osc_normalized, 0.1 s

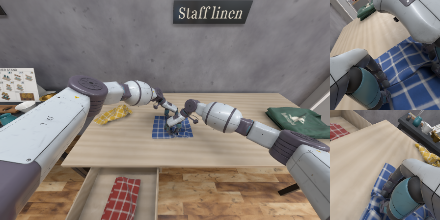R 703 -57 819, 0 0 -100, -5 100 0, 6, tips 22 47 151, 29 72 153, 6 75 153. L 846 -49 819, 0 -1 -100, -4 100 -1, 6, tips 22 -47 151, 29 -73 153, 6 -76 153. Base. Head 0 40. Camera 196 0 1457, 77 0 -64, 0 -100 0

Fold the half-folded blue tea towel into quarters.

[0.000, 0.002, 0.004, 0.000, 0.000, 0.000, 0.62, -0.002, -0.008, -0.005, -0.001, 0.009, 0.000, 0.000, 0.002, -0.006, -0.001, 0.000, 0.008, 0.000, 0.000, 0.000, 0.63, 0.000, 0.000, 0.000, 0.000, -0.008, 0.000, 0.000, 0.000, 0.000, 0.000, 0.000, 0.000, 0.000, 0.000]
